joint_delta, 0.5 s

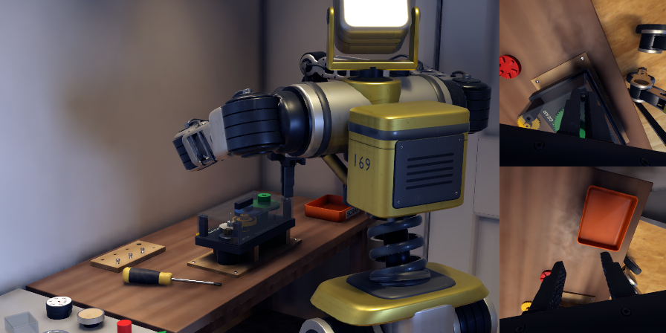R joints 92 22 -89 40 -90 92 -126, 613 -241 187, 0 0 -100, -57 -82 0, 46. L joints 71 -1 -71 77 -114 103 151, 439 -65 130, 0 0 -100, -98 18 0, 8. Torso joints 379. Base. Camera -1038 776 600, 87 -44 -24, -45 -89 0

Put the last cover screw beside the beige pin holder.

L522514507515524515507492 B500500500
